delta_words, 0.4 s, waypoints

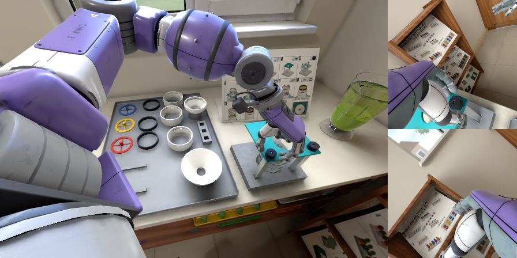R 330 403 -213, 61 0 79, 79 0 -61, 96, tips 15 -12 123, 21 106 124, 4 106 125, -13 107 122. L 204 328 233, 1 100 0, -89 1 45, 36, tips 15 -21 124, 24 -73 125, 6 -72 125, -10 -40 65. Base. Head 50 46. Camera 497, 0 72 69, 100 0 0

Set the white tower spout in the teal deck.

R right 0t500500500i500500500m500500500r500500500 L left 1 up 12 tipaway 0 open 1t501500500i500500500m500500500r500500501 B500500500
